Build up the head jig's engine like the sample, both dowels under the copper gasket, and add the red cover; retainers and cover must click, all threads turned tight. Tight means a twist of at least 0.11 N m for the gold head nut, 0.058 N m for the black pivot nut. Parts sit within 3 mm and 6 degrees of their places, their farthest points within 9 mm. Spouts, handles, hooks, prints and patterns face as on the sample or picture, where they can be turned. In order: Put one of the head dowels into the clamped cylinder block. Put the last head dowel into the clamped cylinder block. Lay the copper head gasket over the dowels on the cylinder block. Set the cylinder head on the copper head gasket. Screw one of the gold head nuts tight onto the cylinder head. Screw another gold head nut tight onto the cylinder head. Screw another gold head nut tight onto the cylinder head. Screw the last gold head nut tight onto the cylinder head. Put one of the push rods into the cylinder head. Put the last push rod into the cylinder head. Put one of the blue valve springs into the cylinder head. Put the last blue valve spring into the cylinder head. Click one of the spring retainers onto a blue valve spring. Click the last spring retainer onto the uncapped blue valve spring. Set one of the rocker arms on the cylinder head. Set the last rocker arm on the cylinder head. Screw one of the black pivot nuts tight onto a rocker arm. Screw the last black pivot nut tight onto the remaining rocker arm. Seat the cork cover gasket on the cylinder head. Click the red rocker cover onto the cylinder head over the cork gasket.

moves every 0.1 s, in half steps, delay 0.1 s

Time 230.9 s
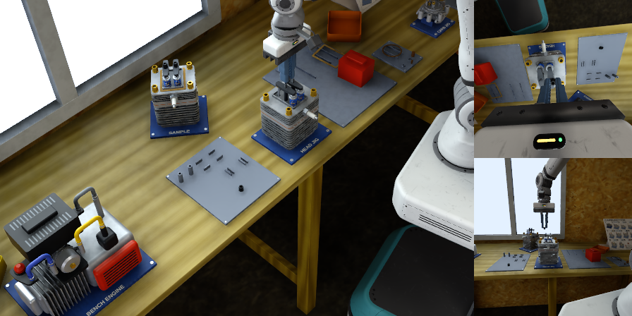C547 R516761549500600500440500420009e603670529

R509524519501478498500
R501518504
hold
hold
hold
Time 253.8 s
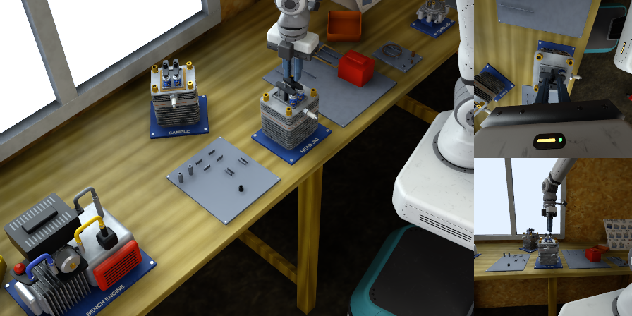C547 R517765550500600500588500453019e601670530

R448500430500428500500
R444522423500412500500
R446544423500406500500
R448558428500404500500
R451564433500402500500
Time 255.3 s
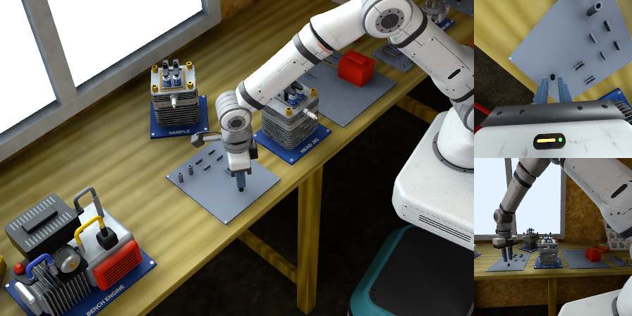C547 R483807505500600500486500599019e558692515

R502504501500500500500
R500500500
hold
R500500500
R500508500
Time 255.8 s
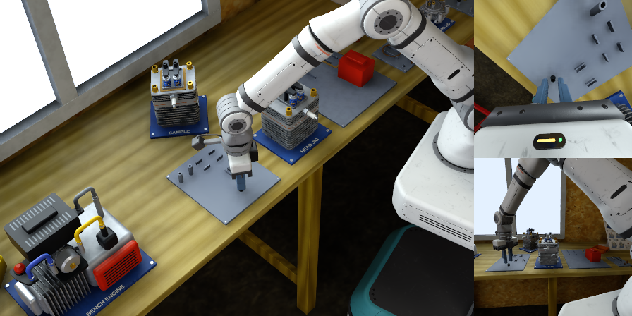C547 R483808504500600500486500599019e558693514

R500516500
R500518500
R500516500
hold
R502502501
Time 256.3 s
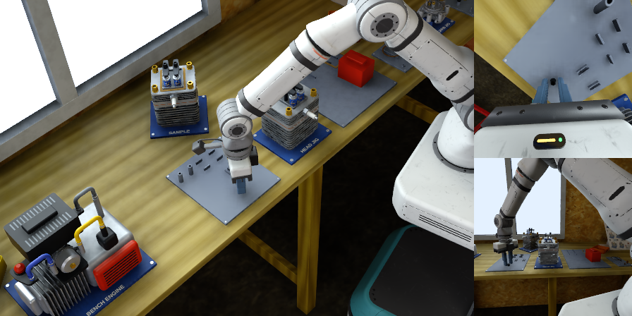C547 R483812504500600500486500599019e556694514

R502498501500500500487
hold
hold
hold
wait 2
R500488500500498500500
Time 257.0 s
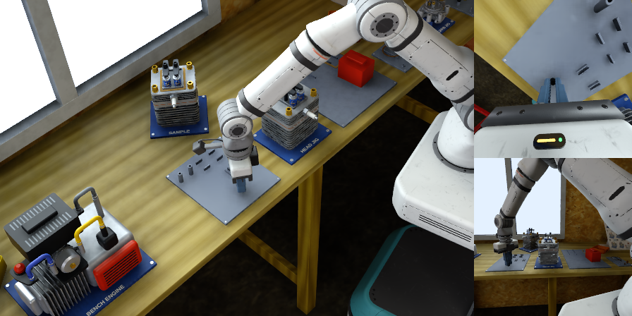C547 R484811505500600500486500599009e556694514

R505472506500492500500
R515452521500466500500
R527440537500436500500
R533432550500412500500
R540432556500400500500
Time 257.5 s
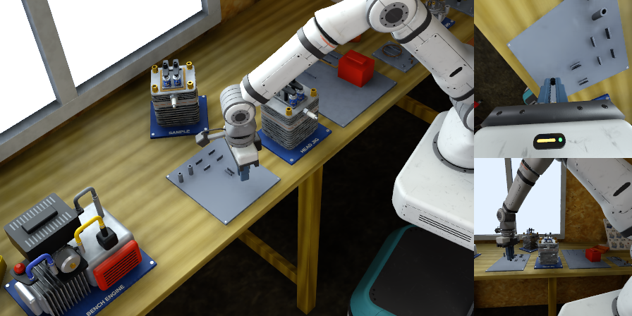C547 R487800510500600500454500589009e565686518

R541432558501396498500
R541432558501396498500
R539432558500396500500
R541432558500394500500
R541432558502394501500
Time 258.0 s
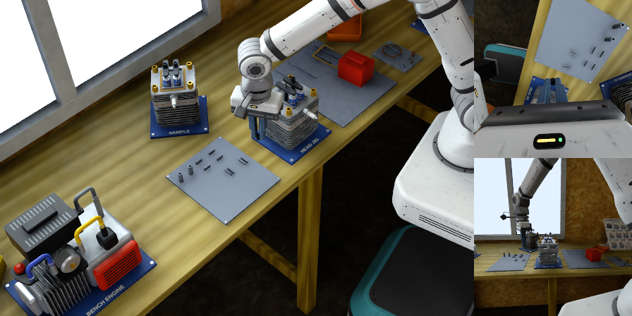C547 R498782525500600499401500514009e582677525

R539432558502394501500
R541434558501396498500
R543438561501398498500
R543452561500404500500
R539470558500418500500
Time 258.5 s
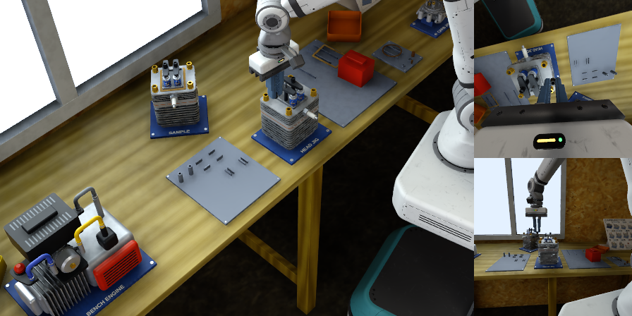C547 R509765542500600499432500427009e597671529

R527498537502448501500
R510518515502478501500
R501516502
R500506500
hold
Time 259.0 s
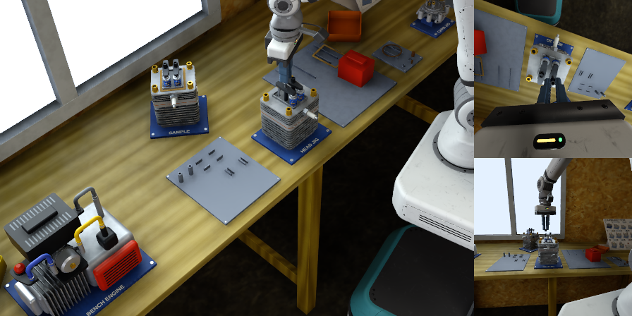C547 R514765548500600500459500409009e599671530

hold
R500506500
R500510500
R500512500
R500512500
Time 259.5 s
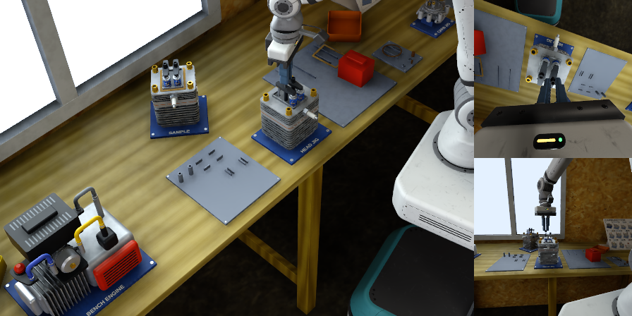C547 R514766548500600500458500409009e598671530

R500512500
R500510500500508500500
R500506500500548500500
R498502499500594500500
R498502499498616499500
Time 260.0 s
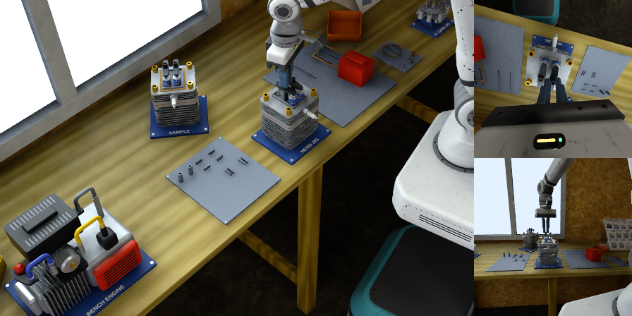C547 R514768548500600500438500421009e597671530

R500502500500620500500
R500502500500620500500
R500502500500620500500
R500502500500622500500
R500502500500622500500
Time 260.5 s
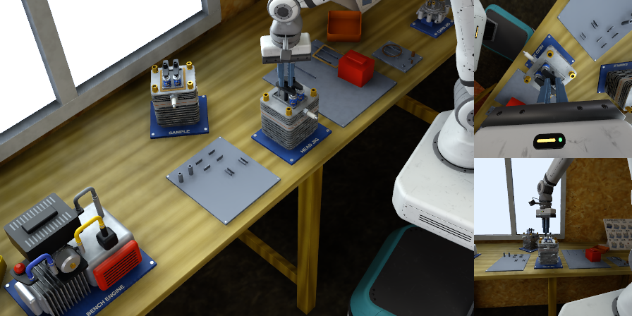C547 R514769548500600500402500519009e597671530

R500502500500620500500
R500502500500620500500
R500502500500622500500
R500502500500622500500
R500502500500620500500
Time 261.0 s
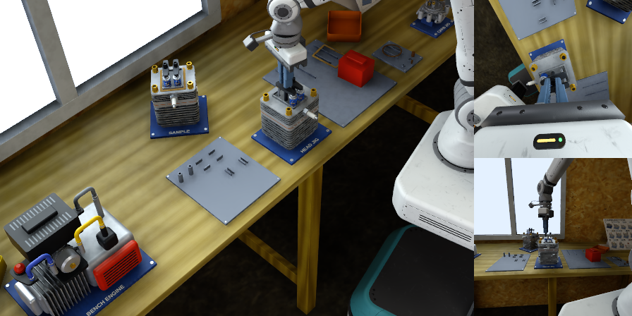C547 R514769548500600500474500597009e597671530

R500502500500620500500
R501502498500620500500
R501502498500622500500
R501502498499622502500
R501502498499620502500
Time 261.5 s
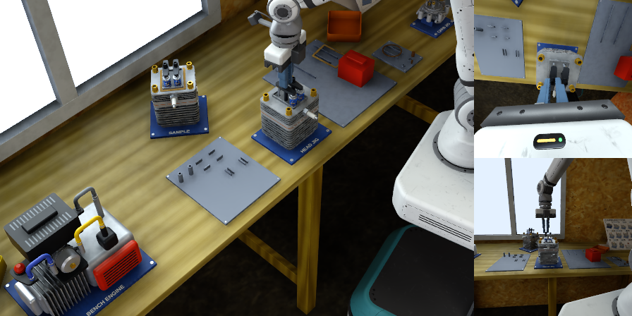C547 R514769548500600500575499566009e597671530

R501502498498620499500
R501502498498620499500
R501502498500622500500
R499502498500622500500
R499502498500620500500
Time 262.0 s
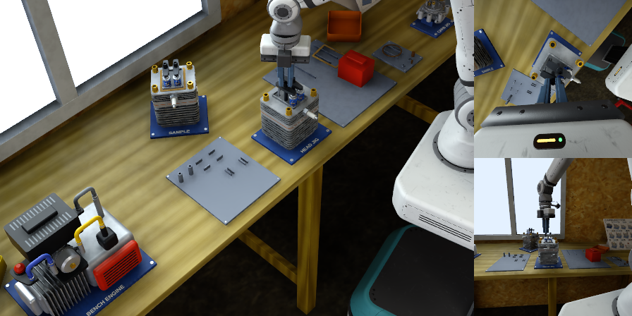C547 R514769548500600500593500463009e597671530

R498502499500620500500
R498502499499620502500
R499502498499614502500
R499502498500572500500
R499502498500528500500
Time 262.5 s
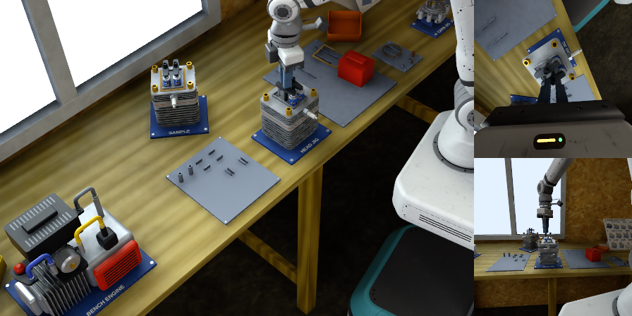C547 R514769548500600500515500401009e597671530

hold
hold
R498502499500500500510
R498502499500500500505
hold
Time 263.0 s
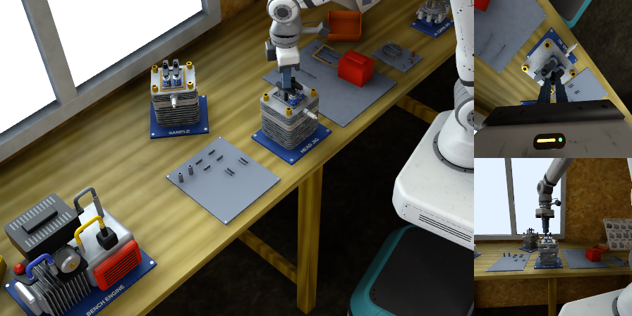C547 R514769548501600500509500400016e597671530

hold
hold
hold
hold
hold
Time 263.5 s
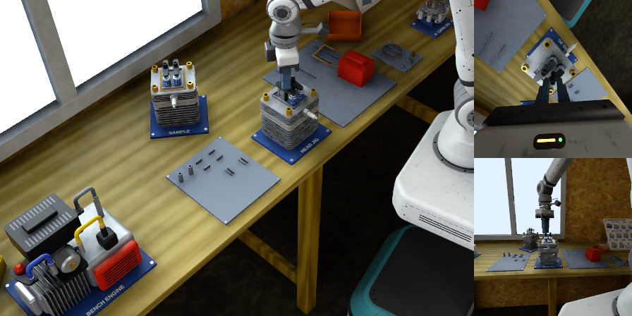C547 R514769548500600500509500400014e597671530

R501500498500492500500
R502500501500452500500
R502498501500408500500
R500498500498386499500
R500500500498382499500
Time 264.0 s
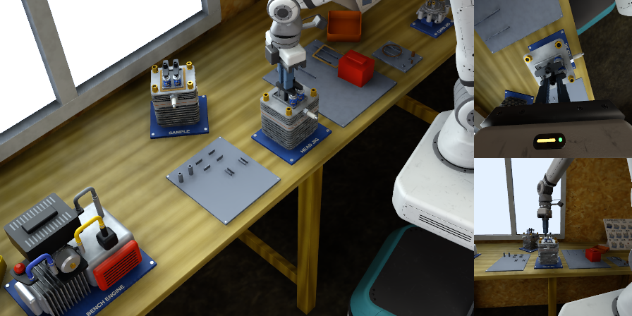C547 R514769548500600500561500421014e597671530

R500500500500382500500
R500500500500382500500
R500500500500382500500
R500500500500382500500
R500498500500382500500
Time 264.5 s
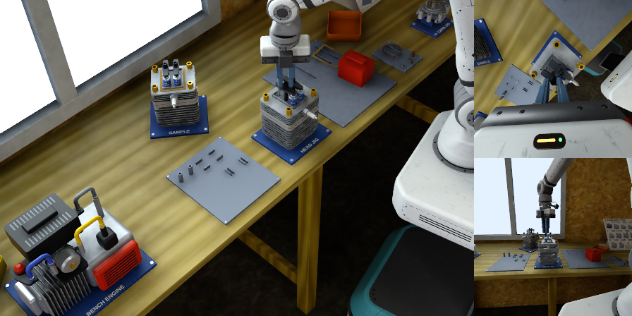C547 R514769548500600500598500518014e597671530

R500498500500382500500
R500500500500382500500
R500500500500382500500
R500500500500382500500
R500500500500384500500
